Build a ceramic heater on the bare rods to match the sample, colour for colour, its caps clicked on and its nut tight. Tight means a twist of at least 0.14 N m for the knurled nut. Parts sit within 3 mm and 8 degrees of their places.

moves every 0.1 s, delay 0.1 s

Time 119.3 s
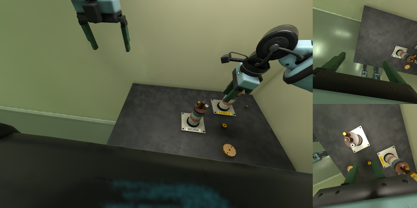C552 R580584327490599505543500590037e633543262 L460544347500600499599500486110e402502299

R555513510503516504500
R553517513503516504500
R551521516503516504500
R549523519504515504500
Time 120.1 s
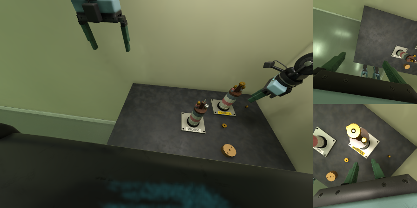C552 R625602341483597520579501561037e637551253 L460544347500600499599500486110e402502299

R542531526505515502500
R541531525505514502500
R533533520504512501500
R523533515503509500500
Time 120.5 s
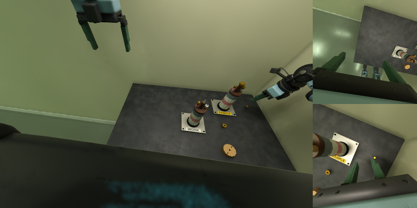C552 R643615350485594529591501543037e632557261 L460544347500600499599500486110e402502299

R512526510
R504517505
R500509502501501500500
hold
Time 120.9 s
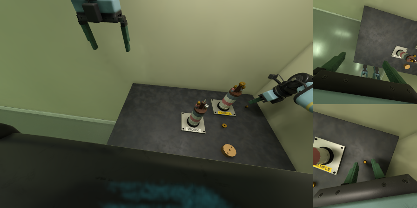C552 R648626353487594532593501537037e628561265 L460544347500600499599500486110e402502298

R499500500
hold
hold
R499507500
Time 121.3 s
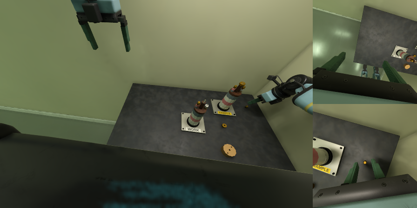C552 R648626354487594533593500536037e629561265 L460544347500600499599500486110e402502299

R499514500
R498519499
R498520500
R499518500
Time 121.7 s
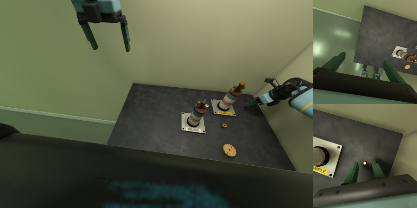C552 R648632353487594532593500536037e627564266 L460544347500600499599500486110e402502299

R500514500
R500507500
hold
hold
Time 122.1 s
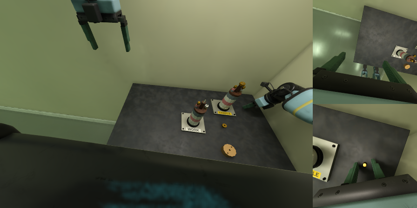C552 R648637353487594533593500536037e626566267 L460544347500600499599500486110e402502299

R500501500499499500462
hold
R500500500500500500500
hold
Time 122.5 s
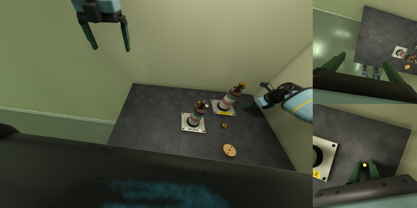C552 R648637353487594532593501537016e625566268 L460544347500600499599500486110e402502299

hold
hold
hold
hold
R500493500
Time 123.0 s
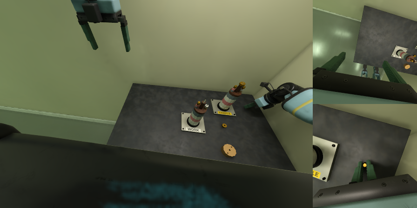C552 R648637353487594532593501537011e625566267 L460544347500600499599500486110e402502299

R499484500500499500500
R495470498500497500500
R490459497500494500500e515478486
R484450494500490500500e516474485
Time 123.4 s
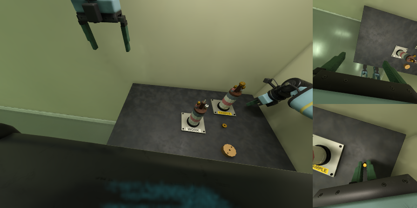C552 R646625353486594532591500541011e630560263 L460544347500600499599500486110e402502298

R477447492500487500500
R474446491500485501500
R473447490499484501500
R467450489499483500500
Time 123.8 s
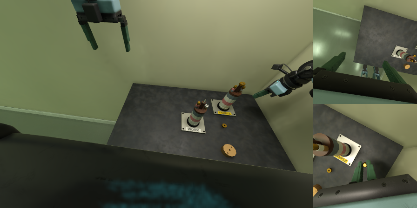C552 R635602349480594528580500559011e635550257 L460544347500600499599500486110e402502299

R461455487500482500500
R454463484500481501500
R449471482499482501500
R445478481499482501500
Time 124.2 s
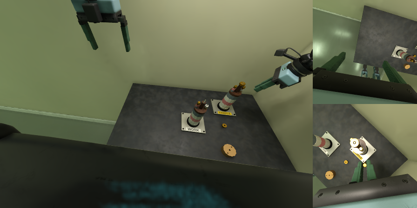C552 R616585342473594522562499579011e637546254 L460544347500600499599500486110e402502299

R442485480499482501500
R441491480500482501500e499496502
R441495480500483501500
R441498479500484501500
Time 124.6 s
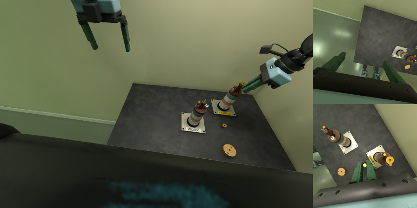C552 R591581333468594514540500592011e636544255 L460544347500600499599500486110e402502299

R442499480499484500500
R448500482499486500500
R456500485500488501500
R469500489500492501500
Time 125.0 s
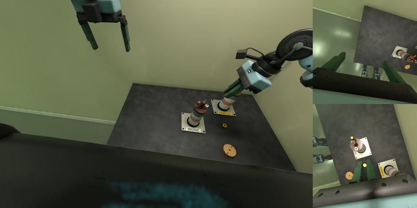C552 R569581326466594507520500598011e633545261 L460544347500600499599500486110e402502298

R481500493500495501500
R492500497
hold
hold
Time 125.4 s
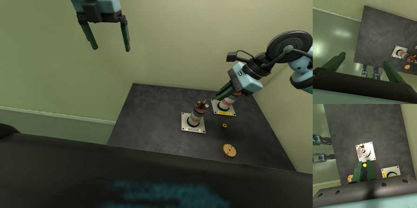C552 R564581324465594505515500599011e632545263 L460544347500600499599500486110e402502299

R496500500
R491501500
R486504501
R484509501
R489515500e496502505
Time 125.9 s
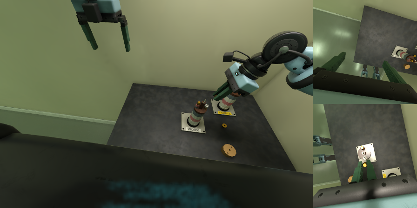C552 R559582324465594505515500599011e630546266 L460544347500600499599500486110e402502299

R496519500
R500516500
R500512500
R500508500
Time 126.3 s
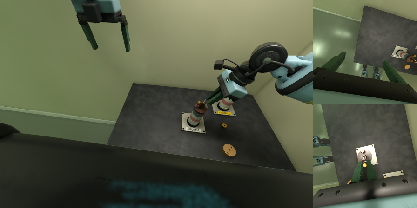C552 R557589324465594505515500599011e629548266 L460544347500600499599500486110e402502299

R500507500
R500504500
hold
hold
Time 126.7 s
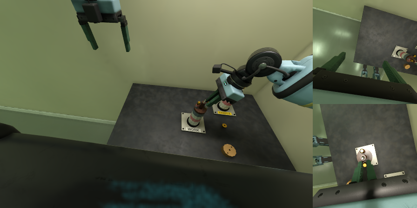C552 R557591324465594505515500599011e630549266 L460544347500600499599500486110e402502299

R500503500
R500506500
R500507500
R500507500
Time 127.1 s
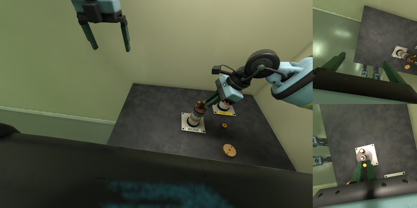C552 R557592324465594505515500599011e630550266 L460544347500600499599500486110e402502299

hold
hold
R500502500
R500499500
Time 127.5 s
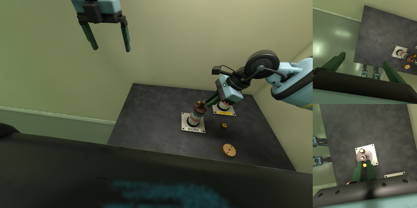C552 R557593324465594505515500599011e630550266 L460544347500600499599500486110e402502299

R500498500
hold
hold
hold
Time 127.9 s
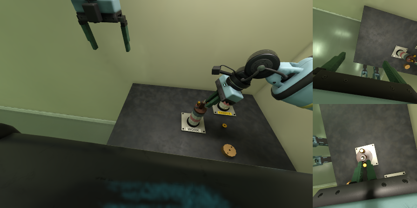C552 R557593324465594505515500599011e630550266 L460544347500600499599500486110e402502298

R500499500500500500510
hold
R500501500
hold
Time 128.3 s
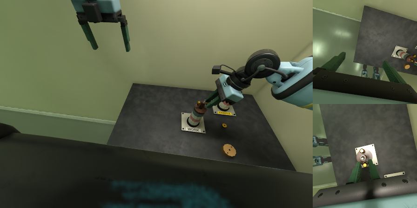C552 R557592324465594506515500599021e630550266 L460544347500600499599500486110e402502299

R500501500
hold
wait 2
R500494500
R500487500
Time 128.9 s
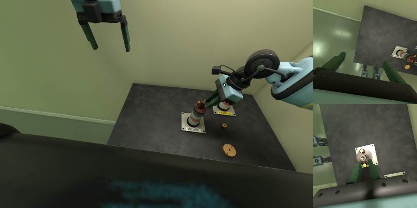C552 R557592324465594505515500599021e630549266 L460544347500600499599500486110e402502299

R500479500500499499500
R502477499500498499526
R507486499500495498500
R514500498499492497500
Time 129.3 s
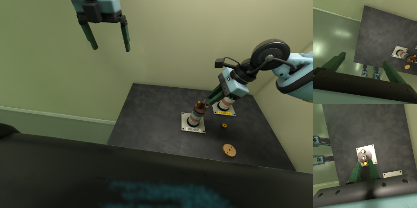C552 R558584324466594505513499599033e629546267 L460544347500600499599500486110e402502299

R521514497499487495500
R527525496500482493500
R533533494501477491500
R539537494502474490500e507506489
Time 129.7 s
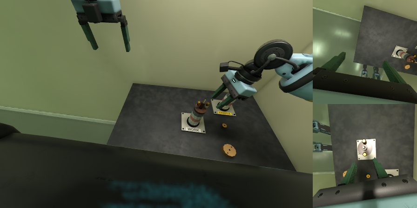C552 R568591322474597498490500600047e631549264 L460544347500600499599500486110e402502299

R542539494503473490500
R542540495504472490500
R540540495504473491500
R536538496505476492500
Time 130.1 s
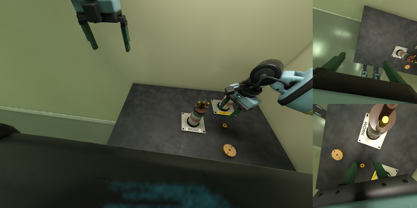C552 R586609320491599496451499587047e635552258 L460544347500600499599500486110e402502299

R527535498505482494500
R518532498503487496500
R510525499502493498500
R504518500
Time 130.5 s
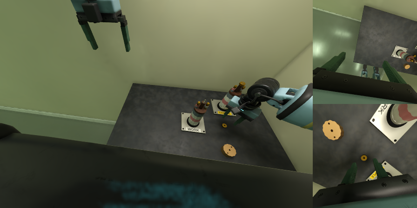C552 R597623319499600500431500572047e636556253 L460544347500600499599500486110e402502299

R500508500
R499502500500500500500
hold
hold
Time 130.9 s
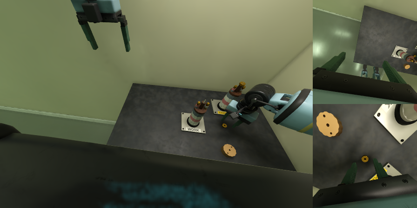C552 R597627319500600500430499572047e636557253 L460544347500600499599500486110e402502299

R500507500
R500514500
R500519500
R500520500
